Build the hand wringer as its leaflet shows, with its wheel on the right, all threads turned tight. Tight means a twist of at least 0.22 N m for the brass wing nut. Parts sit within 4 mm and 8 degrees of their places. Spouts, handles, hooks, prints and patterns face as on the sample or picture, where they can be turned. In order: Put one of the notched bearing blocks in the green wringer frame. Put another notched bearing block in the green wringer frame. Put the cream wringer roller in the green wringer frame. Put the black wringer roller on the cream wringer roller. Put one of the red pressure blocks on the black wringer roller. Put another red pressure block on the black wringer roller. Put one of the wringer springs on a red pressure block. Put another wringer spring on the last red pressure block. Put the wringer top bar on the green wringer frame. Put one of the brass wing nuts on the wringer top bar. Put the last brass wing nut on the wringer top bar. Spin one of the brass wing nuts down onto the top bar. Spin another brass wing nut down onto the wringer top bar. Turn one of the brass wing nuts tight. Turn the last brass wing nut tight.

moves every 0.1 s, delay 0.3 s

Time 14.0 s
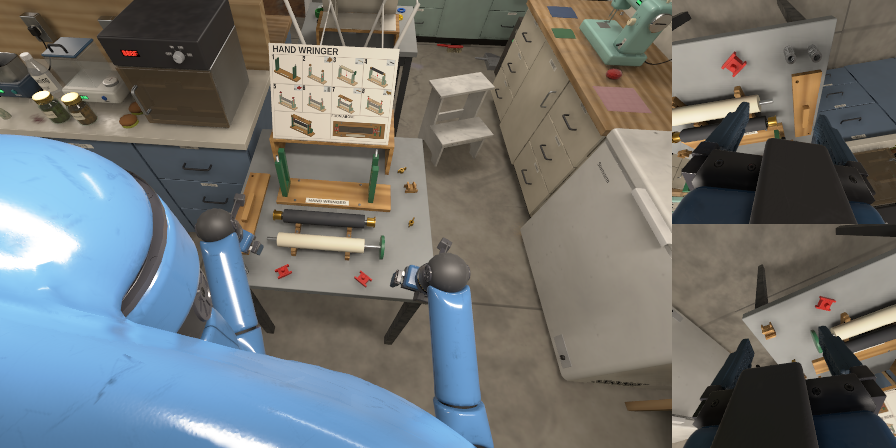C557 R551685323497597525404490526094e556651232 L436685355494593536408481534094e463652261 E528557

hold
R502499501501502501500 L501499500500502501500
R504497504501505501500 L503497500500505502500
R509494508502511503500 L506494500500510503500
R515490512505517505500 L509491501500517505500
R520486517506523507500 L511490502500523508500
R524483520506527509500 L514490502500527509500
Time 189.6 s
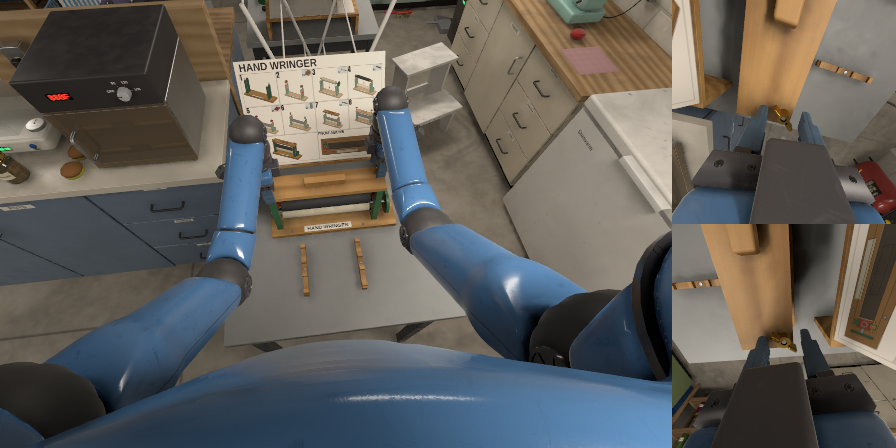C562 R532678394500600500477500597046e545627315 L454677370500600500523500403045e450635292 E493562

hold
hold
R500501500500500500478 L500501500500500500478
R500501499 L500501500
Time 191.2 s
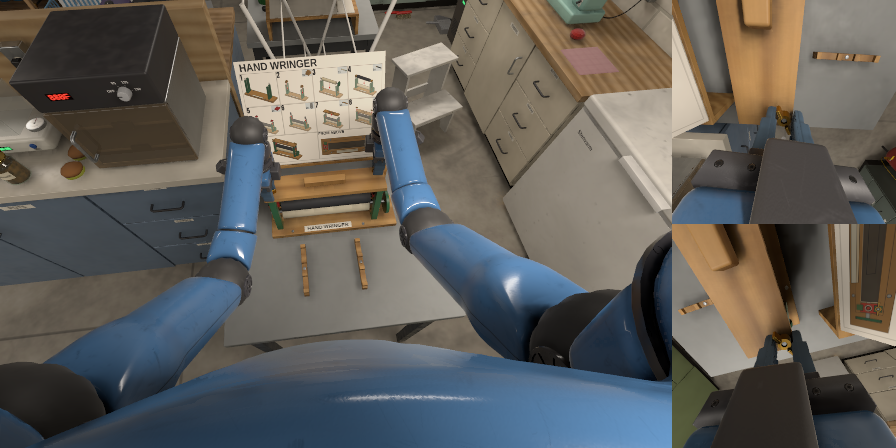C562 R532678394500600500503500600024e545627315 L455678370500600500496500400024e450635292 E493562

R500500500500516500500 L500500500500516500500
R500500500500517500500 L500500500500517500500
R500500500500517500500 L499500500500517500500
R500500500500516500500 L499500500500516500500
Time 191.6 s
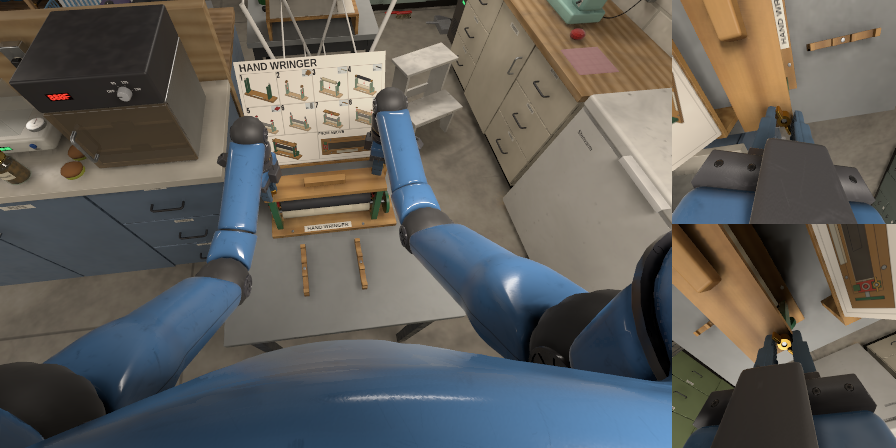C562 R532678394500600500527500596025e545627315 L455678370500600500472500404024e450635292 E493562

R500500500500511500500 L499500500500511500500
hold
R500500500500502500497
hold
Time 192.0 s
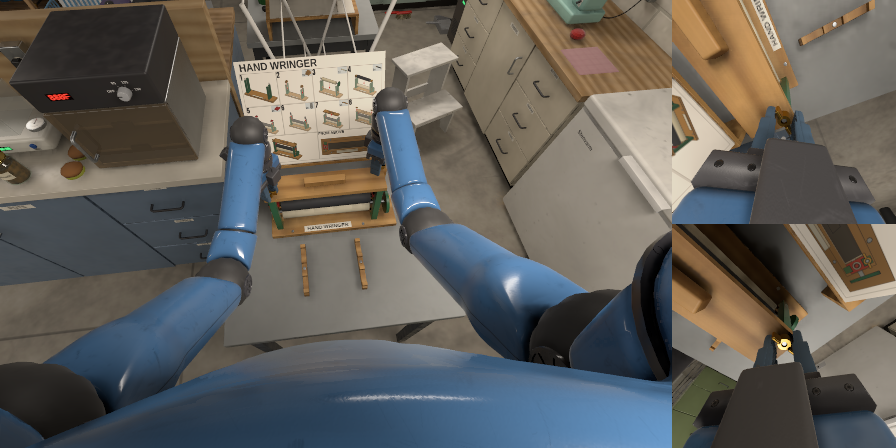C562 R532678394500600500548500588026e545627315 L455678370500600500451500413025e450635292 E493562

hold
hold
hold
hold
R500500500500502500520 L500500500500502500520
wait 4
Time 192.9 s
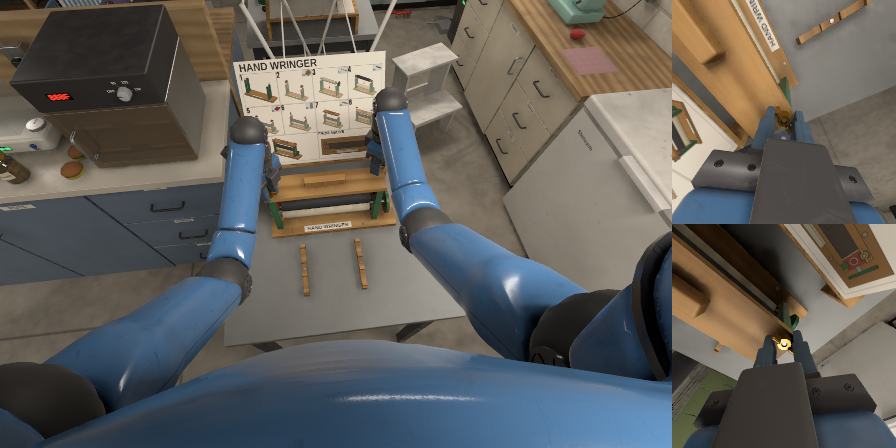C562 R532678394500600500550500586026e545627315 L455678370500600500449500414026e450635292 E493562

L500499500
hold
hold
hold
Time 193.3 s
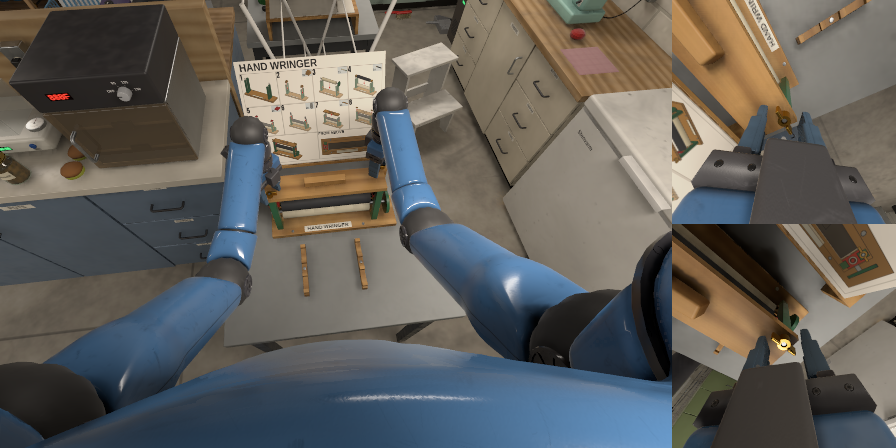C562 R532678394500600500552500586046e545627315 L455679370500600500447500415046e450635292 E493562

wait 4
R500496499500500500514 L500494500500500500514
R500490499 L499488499501499500500
R501481499501500500500 L497482496504496500500
R503477497503501500500 L494480491507493500500
R510487489510505501500 L490488485513488500500
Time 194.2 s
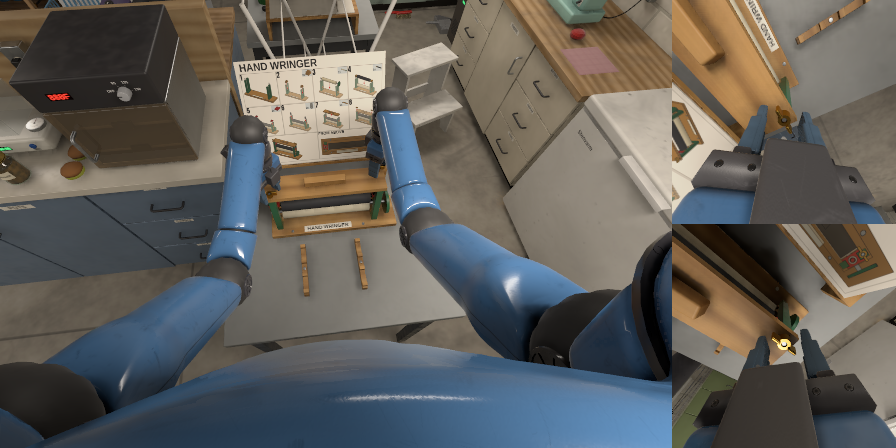C562 R532678394500600500552500586046e545627315 L455677370500600500447500415046e450635292 E493562

R518499481518509502500 L486498479518483499500
R522498475523510503500 L483497474520479497500
R524489473524511504500 L481489472522478495500
R522486476522510505500 L483487474521480494500
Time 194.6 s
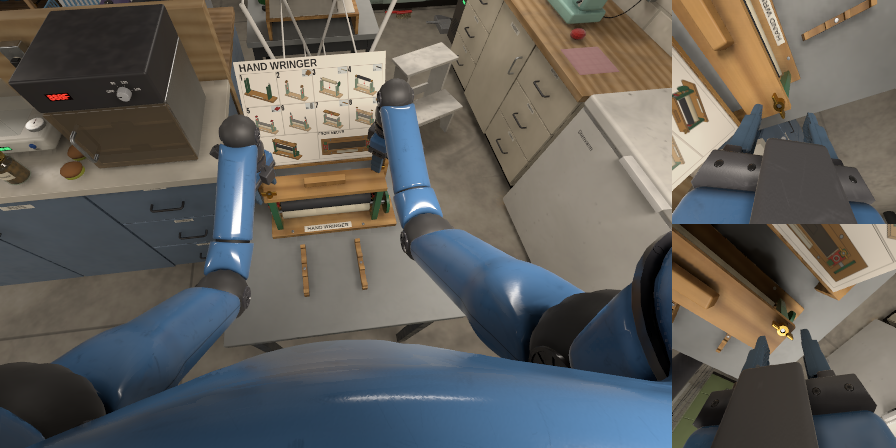C562 R535671390499599511556491582059e548635304 L452671365499599515460514409060e449642278 E493562

R518488481519508504500 L484489477518482493500
R512493487513506503500 L488492484513487494500
R508496493508504502500 L492495491508492496500
R504499497504501501500 L497498497504496498500
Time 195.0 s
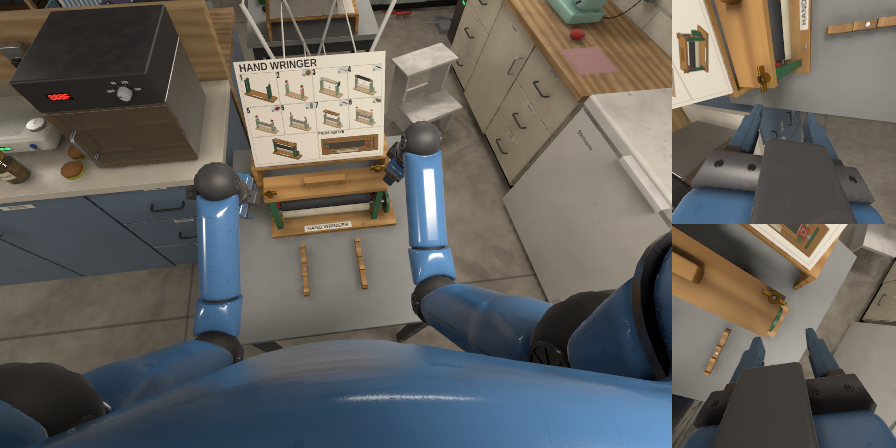C562 R544667382497591541568471568060e552646285 L445667356497591542488542410060e447649259 E493562

L499500500
hold
hold
R500499500
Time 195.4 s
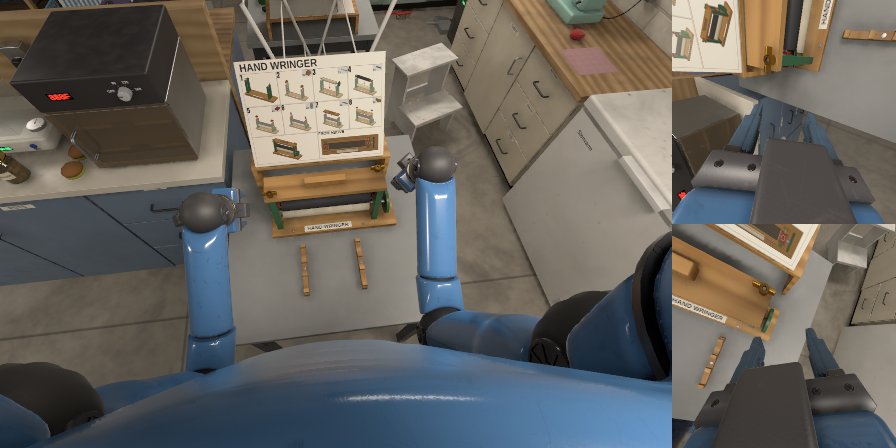C562 R548665377497584554572465559060e554649273 L441665350496584554504554416060e447651247 E493562

hold
hold
hold
hold
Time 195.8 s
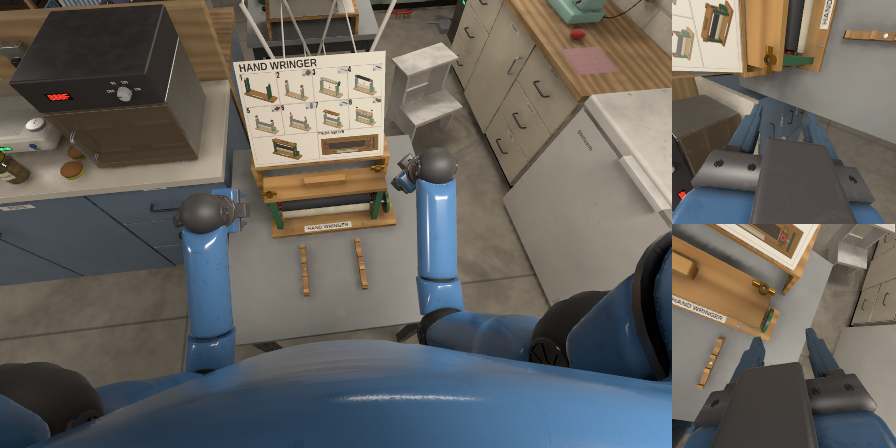C562 R548665377497584554572465559060e554649273 L441665350496584554504554416060e447651247 E493562

hold
hold
hold
hold
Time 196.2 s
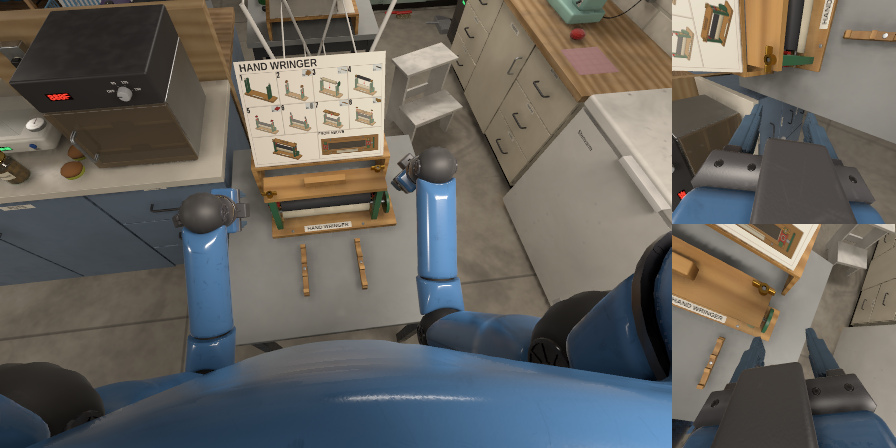C562 R548665377497584554572465559060e554649273 L441665350496584554504554416060e447651247 E493562

hold
hold
hold
hold
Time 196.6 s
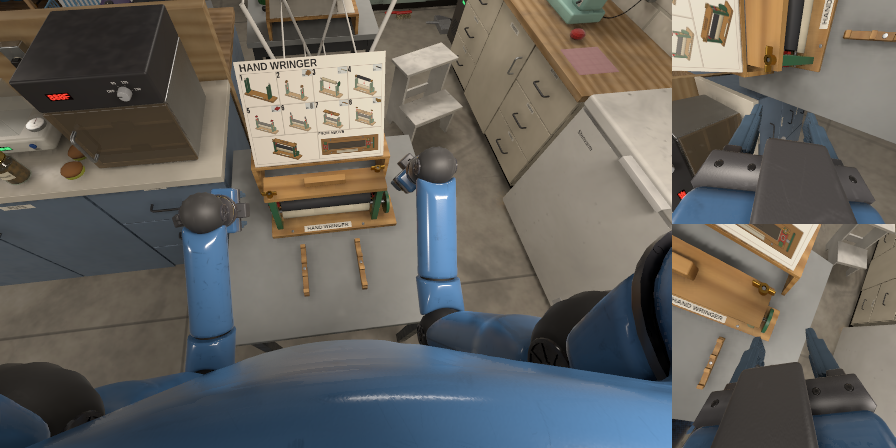C562 R548665377497584554572465559060e554649273 L441665350496584554504554416060e447651247 E493562

done
